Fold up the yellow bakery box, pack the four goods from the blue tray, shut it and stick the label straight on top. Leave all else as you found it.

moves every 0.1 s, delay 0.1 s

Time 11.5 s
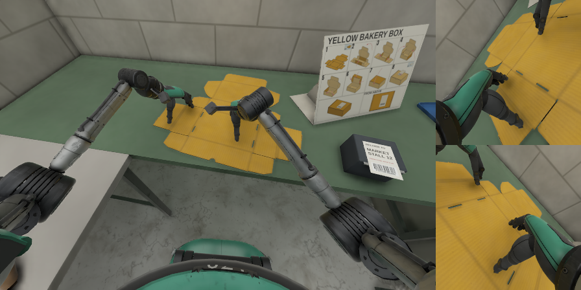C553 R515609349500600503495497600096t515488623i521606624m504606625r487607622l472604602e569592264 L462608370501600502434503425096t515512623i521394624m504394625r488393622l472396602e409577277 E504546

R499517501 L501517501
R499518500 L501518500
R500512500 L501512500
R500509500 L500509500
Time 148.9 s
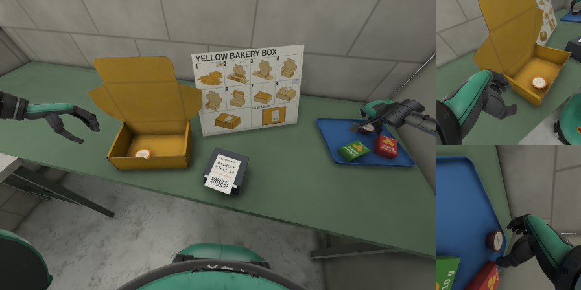C552 R654617363563577507498492600073t515502625i521591626m504591626r487590622l473592608e618550257 L396593334537591480453500412040t515481624i521426625m504426625r487425621l472423610e372528244 E504546

R499513500t500503500i500496500m500495500r500495500l500496500
Rt500503500i500496500m500495500r500495500
Rt500503500i500496500m500495500r500495500l499501499
Rt500503500i500496500m500495500r500495500
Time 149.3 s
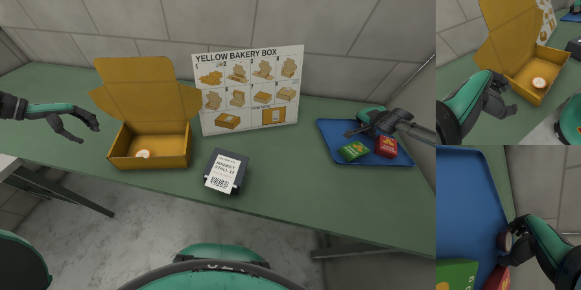C552 R653622363563577508498492600064t515506625i521586626m504585626r487583622l474583611e618551258 L396593334537591480453500412040t515481624i521426625m504426625r487425621l472423610e372528244 E504546

Rt500503500i500496500m500494500r500495500l499503498
Rt500504500i500496500m500494500r500495500l499503498
Rt500504500i500495500m500494500r500495500l499508498
Rt500504500i500495500m500494500r500495500
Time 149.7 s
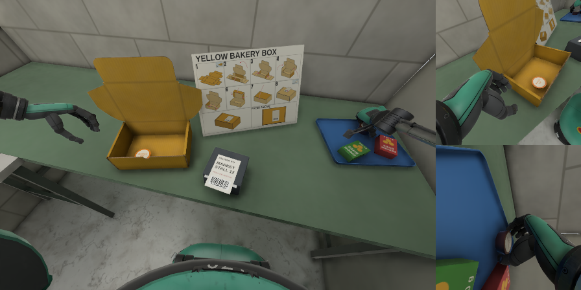C552 R653622363563577508497492600055t515510625i521581626m504578626r487577622l474583611e618551258 L396593334537591480453500412040t515481624i521426625m504426625r487425621l472423610e372528244 E504546

Rt500499500i500495500m500499500r500495500
Rt500500499i500499500m500498499r500496500
Rt500506500i500498500m500498499
Rt501512499i500497499m500497499
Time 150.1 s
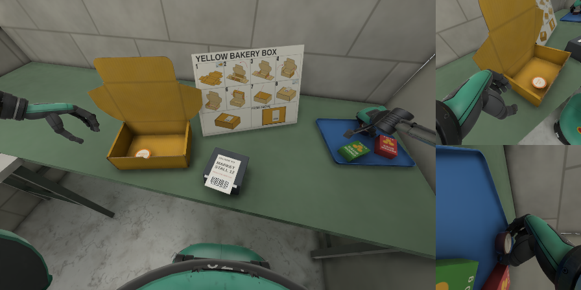C552 R653621363563577508497492600053t515508624i521577626m504576626r488572622l473590609e618551258 L396593334537591480453500412040t515481624i521426625m504426625r487425621l472423610e372528244 E504546

R500496500t501514499i500495499m500496499
R500481500
R499464499t500512499i500493499m500494499r500499500e508483492
R493454497500499500500e511477488
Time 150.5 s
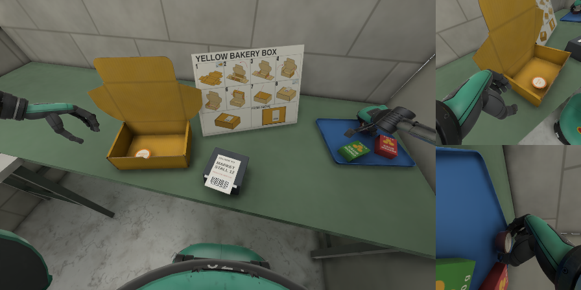C552 R653617363563577508497492600050t516512624i521578625m504576626r488571622l473590609e619548256 L396593334537591480453500412040t515481624i521426625m504426625r487425621l472423610e372528244 E504546

R484453495500497500500e511480485
R466466491499493500500
R449480488499490500500
R439492486499488500500
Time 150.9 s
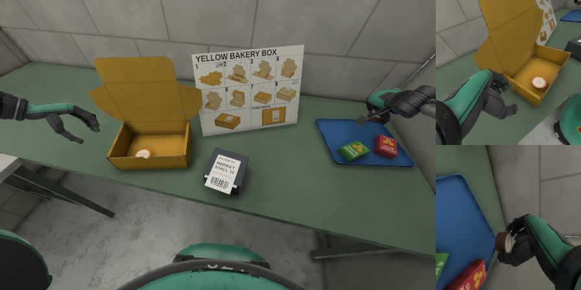C552 R643600361562577512491492599050t515512624i521577625m504576626r488570622l473590609e624542249 L396593334537591480453500412040t515481624i521426625m504426625r487425621l472423610e372528244 E504546

R437496485500488500500
R437497485500488500500
R437497486500488501500
R437498486499488501500
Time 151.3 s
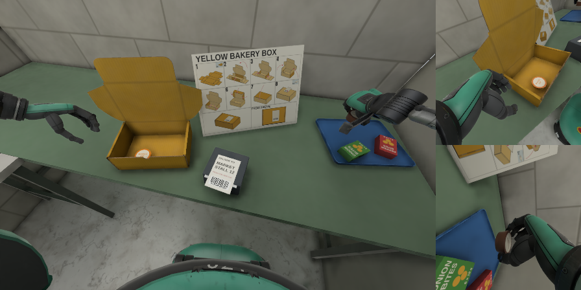C552 R617598356560577523474492596050t515512624i521577625m504576626r488570622l473590609e625541244 L396593334537591480453500412040t515481624i521426625m504426625r487425621l472423610e372528244 E504546

R437498486499488500500e499499504
R437497486500487500500
R437496486500487500500
R438497485499488500500
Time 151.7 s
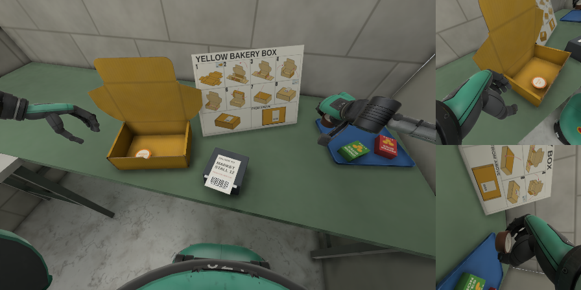C552 R591597350554577533457492590050t515512624i521577625m504576626r488570622l473590609e624542247 L396593335537591480453500412040t515481624i521426625m504426625r487425621l472423610e372528244 E504546

R438497486499488500500
R438497486500488500500
R438497486500488500500e490507522
R438497486500488500500e487506526
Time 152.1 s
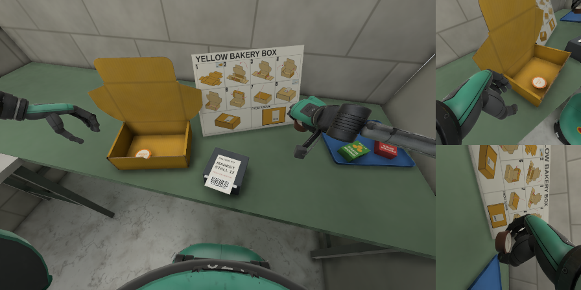C552 R565596345548577542442492581050t515512624i521577625m504576626r488570622l473590609e621545254 L396593335537591480453500412040t515481624i521426625m504426625r487425621l472423610e372528244 E504546

R438496486500487500500
R438497486499487500500
R439497487499488500500
R438497488500488501500
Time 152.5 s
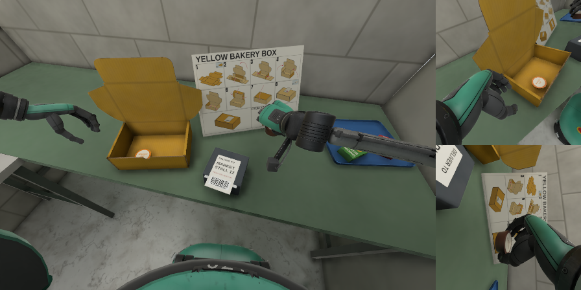C552 R538594340540577549428493569050t515512624i521577625m504576626r488570622l473590609e613550267 L396593335537591480453500412040t515481624i521426625m504426625r487425621l472423610e372528244 E504546

R438497490500487501500t499512499e470508532
R438498493500487500500e466506533
R438498496500487500500e462506532
R437500498500487500500e460506529
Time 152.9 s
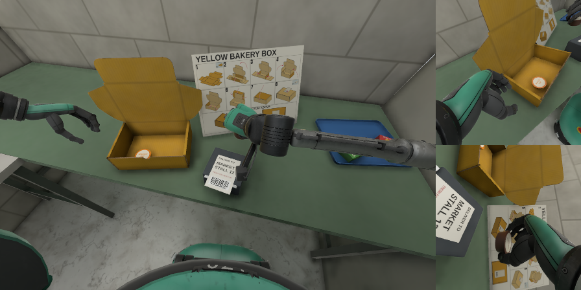C552 R512593336530578555417493555050t515512624i521577625m504576626r488570622l473590609e599553280 L396593335537591480453500412040t515481624i521426625m504426625r487425621l472423610e372528244 E504546

R437499501500487501500e458504526
R438499504501486501500e457503523
R438501506500486501500e456502520
R438501507500486500500e454500517
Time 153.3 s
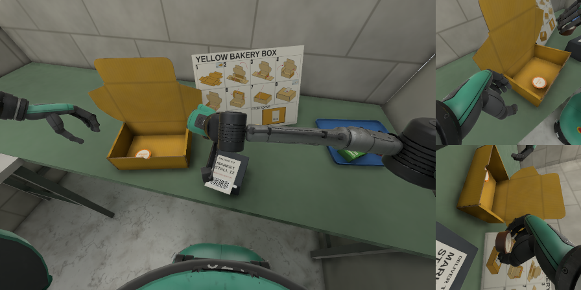C552 R485593337519578560408493539050t514512624i521577625m504576626r488570622l473590609e580554291 L396593334537591480453500412040t515481624i521426625m504426625r487425621l472423610e372528244 E504546

R438500507500487501500e453498514
R438500507501487501500e453497511
R438501507501486501500e452496508
R438501508500486501500
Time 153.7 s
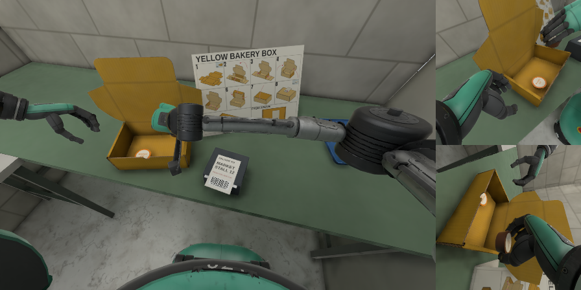C552 R458594340508578563402493521050t514512624i521577625m504576626r488570622l473590609e560553296 L396593334537591480453500412040t515481624i521426625m504426625r487425621l472423610e372528244 E504546

R441503508500487501500
R451513508501489501500
R463526508501492501500
R479537508
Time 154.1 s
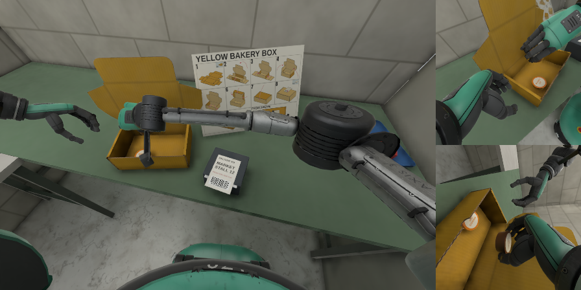C552 R435598343497578563400493503050t514512624i521577625m504576626r488570622l473591609e541553294 L396593335537591480453500412040t515481624i521426625m504426625r487425621l472423610e372528244 E504546

R492541507e486527487
R500540505500499501500e493527487
R501535503e494519490
R501527502e494511493
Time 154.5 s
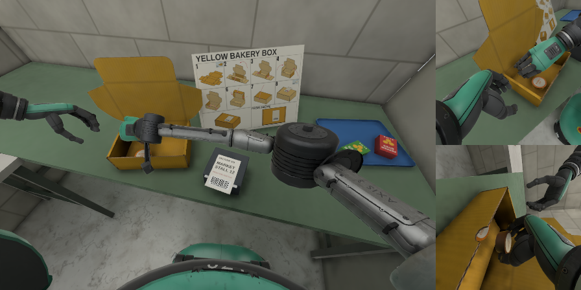C552 R431614345495578563400493501050t514512624i521577625m504576626r488570622l473591609e536562289 L396593335537591480453500412040t515481624i521426625m504426625r487425621l472423610e372528244 E504546

R501521501e495509494
R501511501e498505497
Re499502499
hold
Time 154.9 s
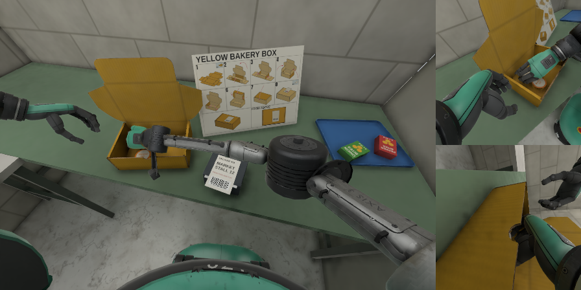C552 R431622346494578563400493500050t514512624i521577625m504576626r488570622l473591609e534564288 L396593335537591480453500412040t515481624i521426625m504426625r487425621l472423610e372528244 E504546

hold
Rt501512499i499493499
R500500499500501500500t501509500i499495500m501496499
R500499499t500503500i500498500m500498500
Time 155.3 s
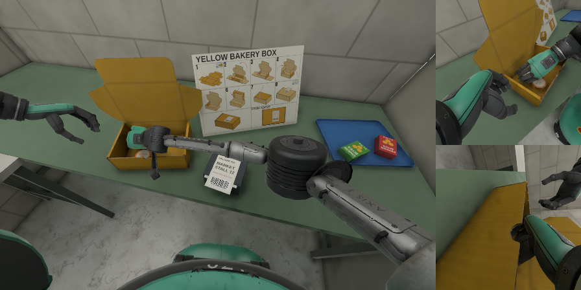C552 R431622346495578563400493501050t515511624i521577625m504576626r488570622l473590609e534565288 L396593335537591480453500412040t515481624i521426625m504426625r487425621l472423610e372528244 E504546

Rt499500500i501501500m500501500r500501500
R500498500t500499500i501502500m500502500r500502500l500501499
R500498500t500499500i500502500m500502500r500503500l500502499
R500497500t500498500i500502500m500502500r500503500l500504499
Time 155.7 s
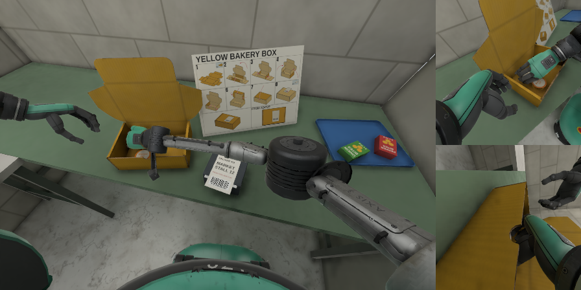C552 R431621345495578563400493501054t515510624i522579625m504578626r488572622l473589609e534565288 L396593335537591480453500412040t515481624i521426625m504426625r487425621l472423610e372528244 E504546

R500495500t500495500i500506500m500507500r500507500l499507497
R501482499t500490500i500511500m500513500r500515500l499510496
R502468498t500488500i500514500m500516499r500518501l499511495
R503458497t500492500r500517500l500507497
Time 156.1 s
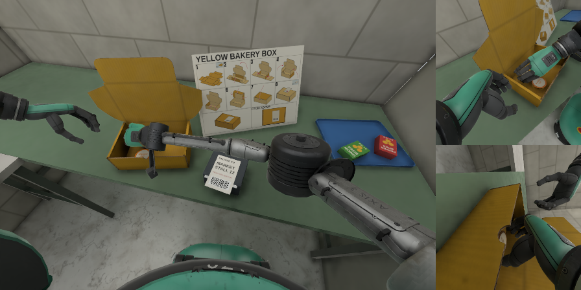C552 R431614345495578563400492501075t515500625i522590626m504590626r488587622l472600605e537562290 L396593335537591480453500412040t515481624i521426625m504426625r487425621l472423610e372528244 E504546

R505456496t500497500l500502499e512479512
R518461496497502500500i499502500l500499501
R533469495494504501500l500498501
R549481495492507502500l500497502
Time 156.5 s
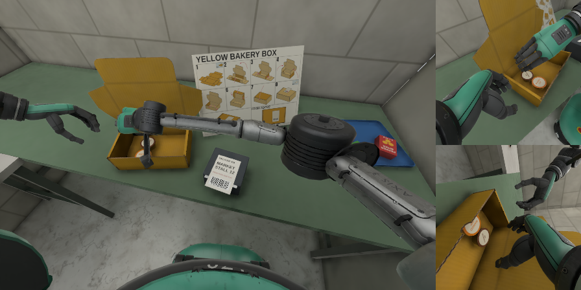C552 R439598344496580560400492504084t514497625i521596626m504596625r488596622l472601604e546556294 L396593335537591480453500412040t515481624i521426625m504426625r487425621l472423610e373528244 E504546

R560490494490509502500l500497502
R565496493489509502500l500496502
R565496493489509502500e558499492
R564497494489510502500e556497488
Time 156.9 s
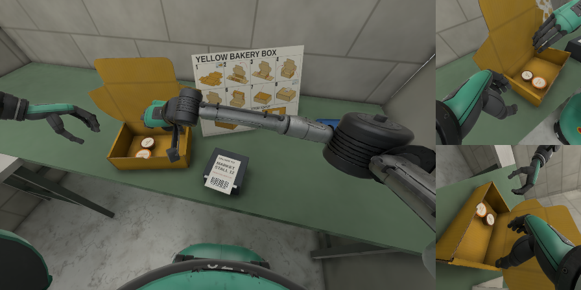C552 R464595340500587549402490518084t515497625i521596626m504596625r488596622l472597606e570556293 L396593335537591480453500412040t515481624i521426625m504426625r487425621l472423610e372528244 E504546

R564497494488510502500e554496484
R565498494488510502500e553496479
R565497494489510502500e551493476
R565498494490510502500
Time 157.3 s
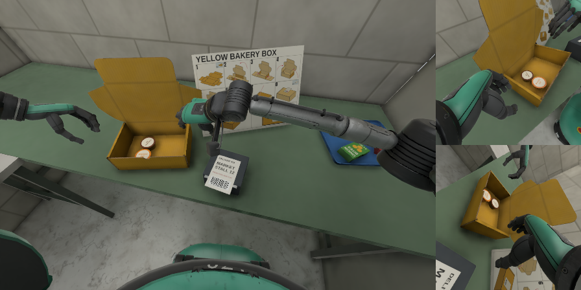C552 R491594337502594535406490533084t515497625i521596626m504596625r488596622l472597606e592554285 L396593335537591480453500412040t515481624i521426625m504426625r487425621l472423610e372528244 E504546

R565500495491510502500
R566501496492510502500
R566502497494511501500
R566504498496512501500
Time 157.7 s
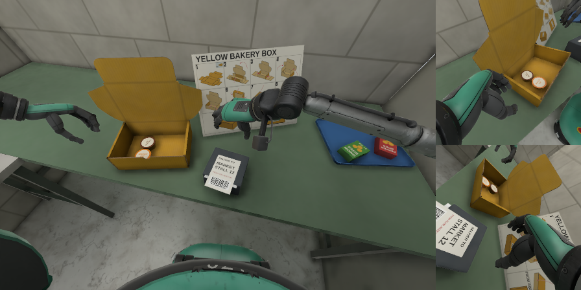C552 R518594335504597525412491547084t515497625i521596626m504596625r488596622l472597606e610551270 L396593335537591480453500412040t515481624i521426625m504426625r487425621l472423610e372528244 E504546

R565505499497512501500
R565506499498512500500e527483459
R565506500499512500500
R564507500499512500500
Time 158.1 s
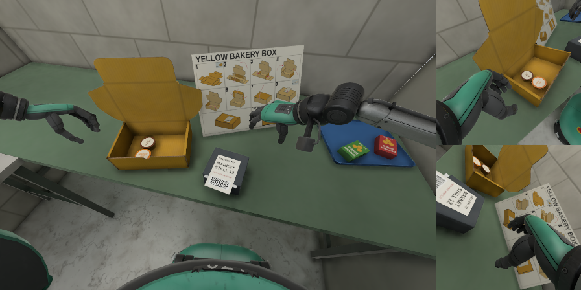C552 R545596334507598521422492562084t515497625i521596626m504596625r488596622l472597606e622545252 L396593335537591480453500412040t515481624i521426625m504426625r487425621l472423610e372528244 E504546

R564507500500512500500
R564507500500512499500
R564507500500512499500
R564507500500512500500
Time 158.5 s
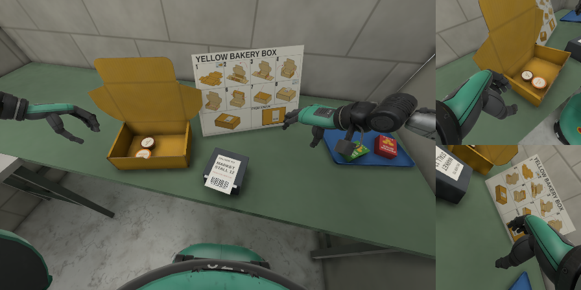C552 R572599334510598519433492574084t515497625i521596626m504596625r488596622l472597606e627539237 L396593335537591480453500412040t515481624i521426625m504426625r487425621l472423610e372528244 E504546

R564507500500512500500
R565506500500512500500
R565506500500512500500
R565506500500512500500
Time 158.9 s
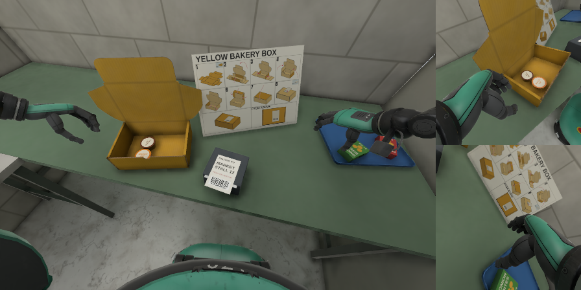C552 R599602333513598517447492585084t515497625i521596626m504596625r488596622l472597606e628534228 L396593335537591480453500412040t515481624i521426625m504426625r487425621l472423610e372528244 E504546

R563507500500512499500
R557506500500511499500
R548505500500509500500
R528502500500505500500
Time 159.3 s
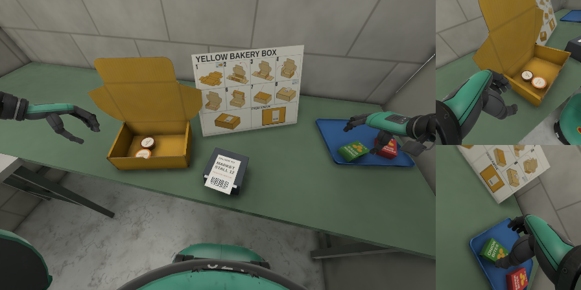C552 R622605333516598515461492592084t515497625i521596626m504596625r488596622l472597606e628533225 L396593335537591480453500412040t515481624i521426625m504426625r487425621l472423610e372528244 E504546

R510501499
hold
hold
hold
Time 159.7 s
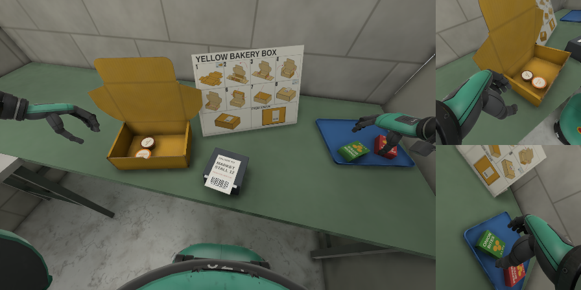C552 R625605333516598515462492592084t515497625i521596626m504596625r488596622l472597606e628533225 L396593335537591480453500412040t515481624i521426625m504426625r487425621l472423610e372528244 E504546

R500499500
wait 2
R500514502t500504500i500496500m500494500r500496500l500497501
R499527503
R499532502t500504500i500496500r500496500
